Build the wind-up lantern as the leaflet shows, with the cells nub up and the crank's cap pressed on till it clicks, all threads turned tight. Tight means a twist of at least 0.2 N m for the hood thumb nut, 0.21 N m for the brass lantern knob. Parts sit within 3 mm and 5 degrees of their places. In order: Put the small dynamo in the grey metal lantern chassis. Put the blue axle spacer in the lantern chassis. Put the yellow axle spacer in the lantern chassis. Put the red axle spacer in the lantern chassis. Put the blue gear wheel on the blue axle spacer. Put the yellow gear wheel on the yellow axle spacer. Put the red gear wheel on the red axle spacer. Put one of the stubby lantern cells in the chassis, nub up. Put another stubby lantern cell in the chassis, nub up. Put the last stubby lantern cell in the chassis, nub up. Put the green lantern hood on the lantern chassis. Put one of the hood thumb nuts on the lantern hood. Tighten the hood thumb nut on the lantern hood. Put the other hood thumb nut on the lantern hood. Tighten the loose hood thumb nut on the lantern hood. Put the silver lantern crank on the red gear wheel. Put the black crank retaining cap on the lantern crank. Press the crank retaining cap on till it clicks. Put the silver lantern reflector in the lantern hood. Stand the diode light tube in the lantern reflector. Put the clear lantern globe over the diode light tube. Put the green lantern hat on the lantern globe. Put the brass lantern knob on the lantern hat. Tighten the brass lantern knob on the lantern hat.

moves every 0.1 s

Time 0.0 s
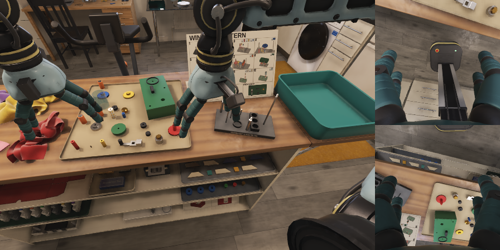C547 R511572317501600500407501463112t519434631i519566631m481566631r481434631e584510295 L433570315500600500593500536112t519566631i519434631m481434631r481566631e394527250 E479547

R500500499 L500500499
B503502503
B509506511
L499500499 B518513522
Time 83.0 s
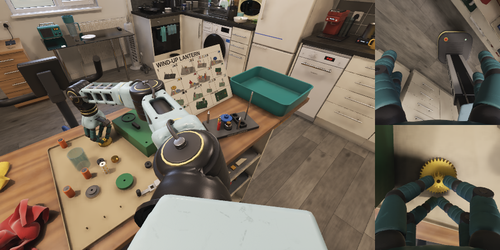C541 R408636381500600500454500411010t519488630i519515631m481505630r481494630e475567348 L424572178500600500512500599112t519566631i519434631m481434631r481566631e454538111 E417541

R501483499
R503468499
R512453501501503500500
R525448504500506500500
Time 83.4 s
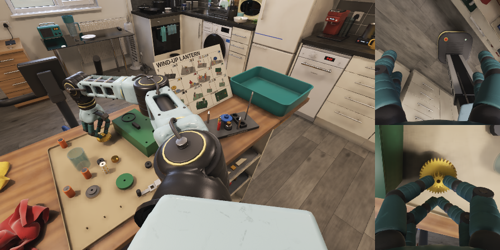C541 R409626381500600501453500412010t519488630i519515631m481505630r481494630e478564349 L424572178500600500512500599112t519566631i519434631m481434631r481566631e454538111 E417541

R544451509500512500500
R561457514499516500500
R575467517499519500500
R582474518499521499500
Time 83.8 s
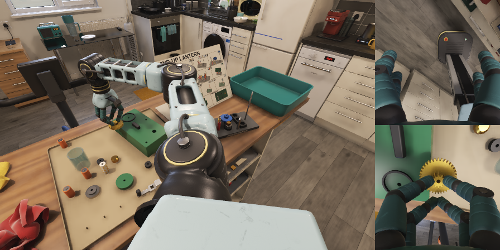C541 R427613386499600501439500421010t519488630i519515631m481505630r481494630e495558354 L424572178500600500512500599112t519566631i519434631m481434631r481566631e454538111 E417541

R585481518499522499500
R586485518499522499500e569487493
R587488517499522499500e565490488
R588491517499523499500e562492483
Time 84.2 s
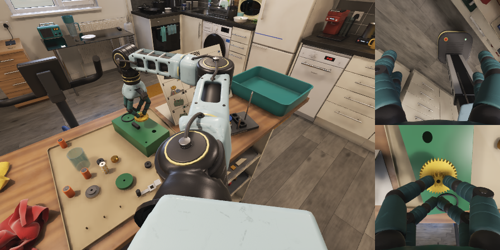C541 R451609391499600501424500436010t519488630i519515631m481505630r481494630e517553352 L423572178500600500512500599112t519566631i519434631m481434631r481566631e453538111 E417541

R588494517499523499500e557493480
R588495518499523499500e551494478
R588496517499522500500e547494476
R588497517499522500500e543494474
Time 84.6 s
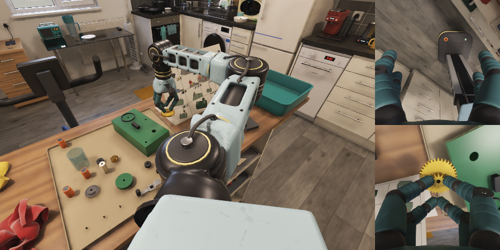C541 R481607398499600500409500459010t519488630i519515631m481505630r481494630e535551345 L423572179500600500512500599112t519566631i519434631m481434631r481566631e453538111 E417541

R588498517500522500500e538497475
R588499516500523499500e532499477
R587501516500523499500
R587502515500522499500
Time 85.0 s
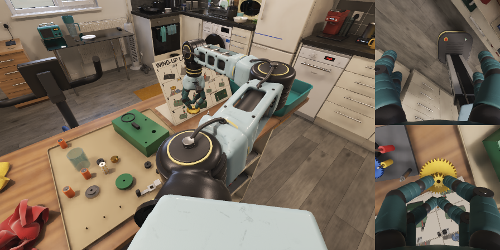C541 R509607403499600500401499483010t519488630i519515631m481505630r481494630e546551337 L423572179500600500512500599112t519566631i519434631m481434631r481566631e453538111 E417541

R583504515500521499500
R577506514500520499500e511504489
R563509511500516499500
R547513508501512499500
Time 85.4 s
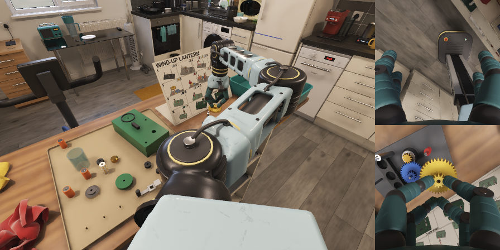C541 R532610408499600499400499504010t519488630i519515631m481505630r481494630e550552334 L423572179500600500512500599112t519566631i519434631m481434631r481566631e453538111 E417541

R528518504501507499500
R513521502
R504516500
hold
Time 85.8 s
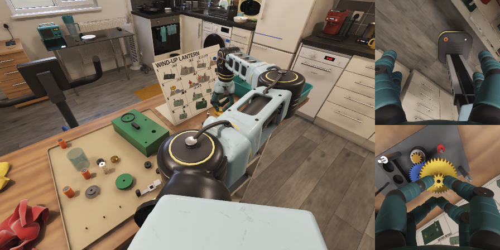C541 R537615409500600500400500508010t519488630i519515631m481505630r481494630e550554333 L423572179500600500512500599112t519566631i519434631m481434631r481566631e453538111 E417541

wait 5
R499499499
hold
hold
hold
hold
R500500498
hold
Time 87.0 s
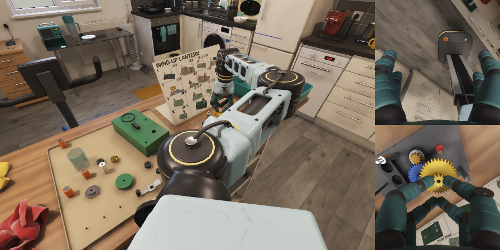C541 R537616408500600500400500508010t519488630i519515631m481505630r481494630e550554333 L423572179500600500512500599112t519566631i519434631m481434631r481566631e453538111 E417541

R500502498
R500504499
R500506499
R500506499
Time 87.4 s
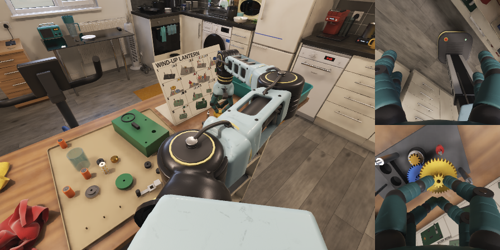C541 R537617408500600500400500508010t519488630i519515631m481505630r481494630e550554333 L423572179500600500512500599112t519566631i519434631m481434631r481566631e453538111 E417541

R501506499
R501506499
R501506499
R500506499
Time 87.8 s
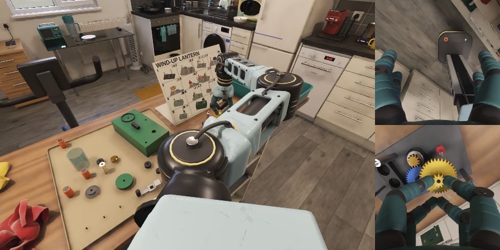C541 R537620408500600500400500508010t519488630i519515631m481505630r481494630e550555334 L423572179500600500512500599112t519566631i519434631m481434631r481566631e453538111 E417541

R500506499i500484493
R500506499
R500506499
R500506499
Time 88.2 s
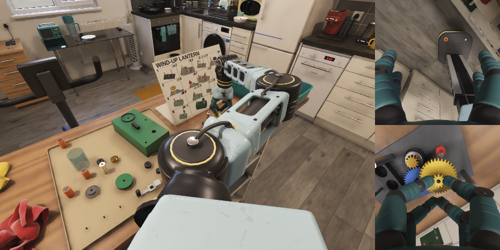C541 R537622408500600500400500508010t519488630i519515630m481505630r481494630e550556334 L423572179500600500512500599112t519566631i519434631m481434631r481566631e453538111 E417541

R500506498
R500506498
hold
R500502499
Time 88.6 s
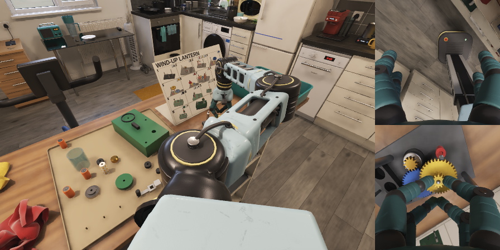C541 R537624408500600500400500508010t519488630i519515630m481505630r481494630e550557334 L423572179500600500512500599112t519566631i519434631m481434631r481566631e453538111 E417541

R500499499
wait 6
Rt500507497i500487495m500489494r500511494
Rt500503499i500495498m500496498r500504498
Rt500499500i500501500m500501500r500499500
Rt500497500i500503500m500503500r500497500
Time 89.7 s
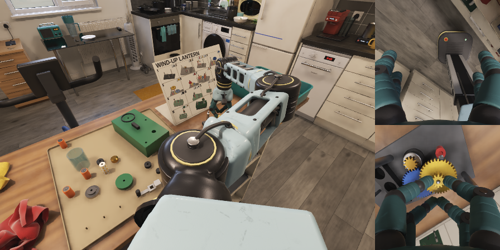C541 R537624408500600500400500508012t519487631i519516630m481506630r481493630e550556334 L423572179500600500512500599112t519566631i519434631m481434631r481566631e453538111 E417541

Rt500495500i500505500m500505500r500495500
Rt500492500i500508500m500512500r500489500
Rt500495500i500505500
Ri500502501m500509501
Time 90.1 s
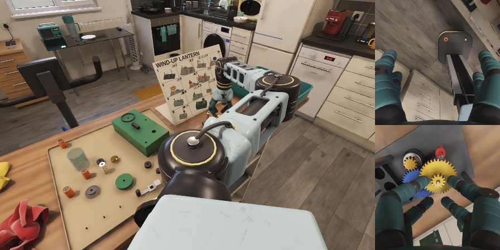C541 R537624408500600500400500508024t519481631i519521631m481513630r481486631e550556334 L423572179500600500512500599112t519566631i519434631m481434631r481566631e453538111 E417541

R500498499t500496500i500503500m500508500r500493500
R498487499500497500500i500501500
R493475498501492500500t500498500m500504500
R481467494503478500500
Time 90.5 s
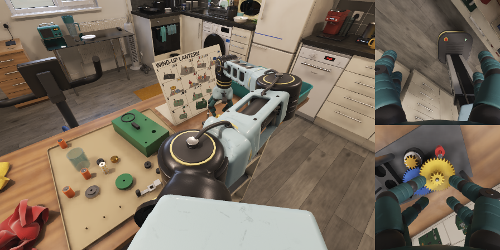C541 R537622408500600500400500507031t519477631i519524631m481522631r481478631e550555334 L423572179500600500512500599112t519566631i519434631m481434631r481566631e453538111 E417541

R468467489505463501500
R457473483506449502500e511493487
R453479478506440503500e512500486
R453485473506436504500e512504486
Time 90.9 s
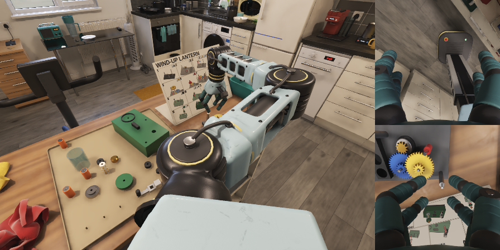C541 R525612404497600506409500459030t519477631i519524631m481523631r481477631e554552330 L423572179500600500512500599112t519566631i519434631m481434631r481566631e453538111 E417541

R455488470506435505500e512508486
R459492467505434506500
R461494465504434508500
R466496463502434508500e507512492
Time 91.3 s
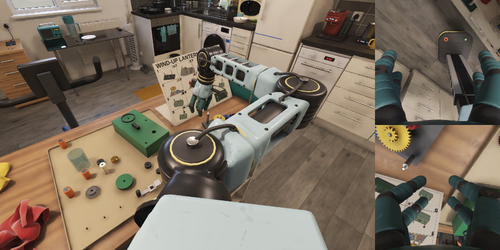C541 R511609395487599506458500409030t519477631i519524631m481523631r481477631e557555326 L423573179500600500512500599112t519566631i519434631m481434631r481566631e453538111 E417541

R468498461501434509500e505514493
R472499460499434509500e502515497
R475501459498434509500e499513501
R478503458496434508500e496512505
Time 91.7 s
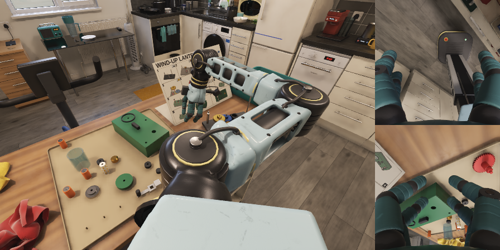C541 R502608384479598496520500402030t519477631i519524631m481523631r481477631e558558324 L423572179500600500512500599112t519566631i519434631m481434631r481566631e453538111 E417541

R481505457495434507500e493508509
R484508456494434506500e491507511
R486511456493434505500
R490517457492437504500e489491515
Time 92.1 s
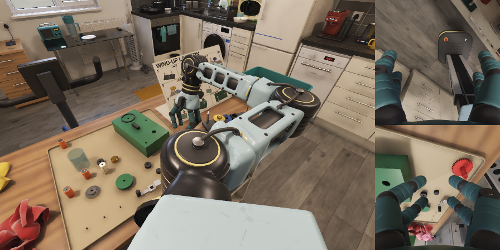C541 R495611368484595474585500448030t519477631i519524631m481523631r481477631e556561327 L423573179500600500512500599112t519566631i519434631m481434631r481566631e453538111 E417541

R492522460492443502500
R496526469494457501500
R498526479496471501500
R500519489
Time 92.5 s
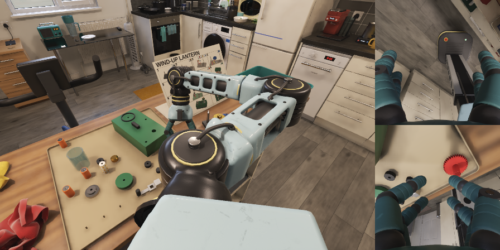C541 R494617358500593462600500499030t519477631i519524631m481523631r481477631e553557331 L423571179500600500512500599112t519566631i519434631m481434631r481566631e453538111 E417541

R501511494
R501504498499498500500
hold
hold
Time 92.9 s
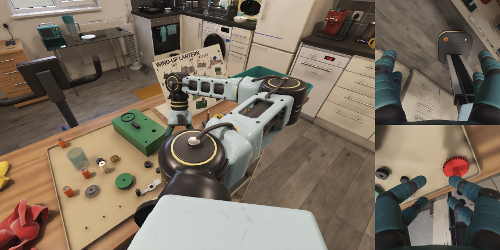C541 R494620356502592461600500505030t519477631i519524631m481523631r481477631e552557332 L423571179500600500512500599112t519566631i519434631m481434631r481566631e453538111 E417541

hold
R506496495500496500500
R513493491500492500500e507491492
R522494484501486500500e513484485
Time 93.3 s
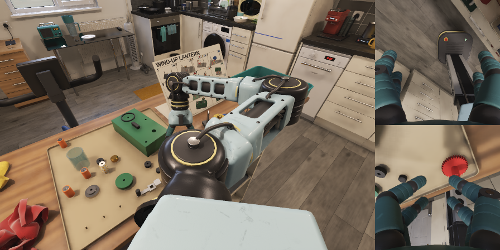C541 R494620356503592461600500507030t519477631i519524631m481523631r481477631e553556331 L423572179500600500512500599112t519566631i519434631m481434631r481566631e453538111 E417541

R528496480500482500500e515482482
R527501480500482500500e513481483
R522505484500485500500e506480489
R514505490e502484494
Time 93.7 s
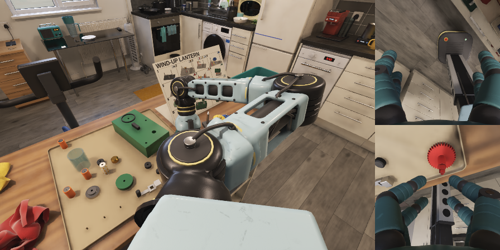C541 R503621350510592463597500526030t519477631i519524631m481523631r481477631e557552326 L423573179500600500512500599112t519566631i519434631m481434631r481566631e453538111 E417541

R507503495500495500500
hold
hold
hold
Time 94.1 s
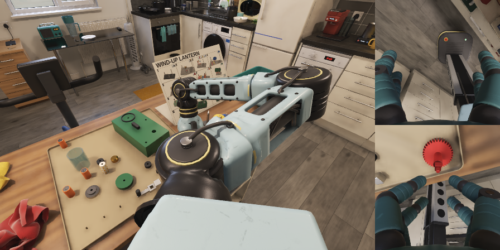C541 R505621349512592463595500530030t519477631i519524631m481523631r481477631e557548325 L423572179500600500512500599112t519566631i519434631m481434631r481566631e453538111 E417541

hold
hold
R501500500
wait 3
R501511500499500500500
R501522500499500499500
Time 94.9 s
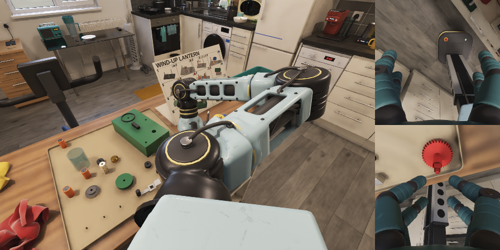C541 R505622349512592463595500530030t519477631i519524631m481523631r481477631e557548325 L423572179500600500512500599112t519566631i519434631m481434631r481566631e453538111 E417541

R501529500
R501528500
R501519500e499507503
Re500505501
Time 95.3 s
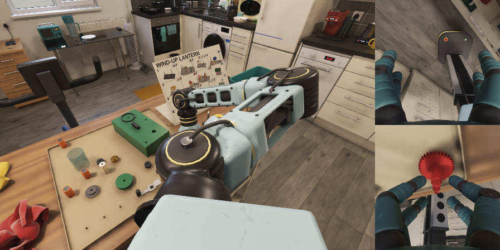C541 R505631349513592462595499530030t519477631i519524631m481523631r481477631e555550328 L423572179500600500512500599112t519566631i519434631m481434631r481566631e453538111 E417541

hold
Rt500504500i500496500m500496500r500504500
R500500499
R500500499i500496500m500496500
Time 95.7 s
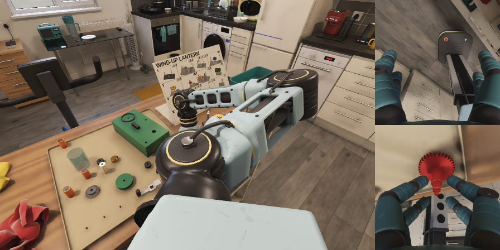C541 R505631349513592462595499530024t519480631i519521631m481520631r481480631e555551328 L423572179500600500512500599112t519566631i519434631m481434631r481566631e453538111 E417541

Rt500504500i500496500m500496500r500504500
Ri500496500m500496500r500504500
Rt500504500i500496500m500496500
Rt500504500i500496500m500496500r500504500
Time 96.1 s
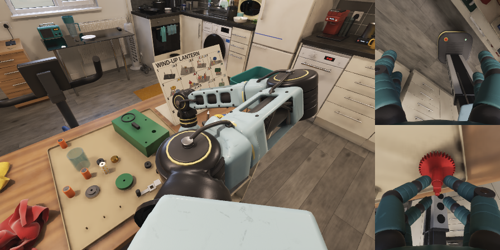C541 R505631349513592462595499530016t519484631i519516631m481516631r481484631e555551328 L423572179500600500512500599112t519566631i519434631m481434631r481566631e453538111 E417541

Ri500496500m500496500r500504500
Ri500496500m500496500
Rt500499500i500501500m500496500r500504500
Rm500496500r500504500
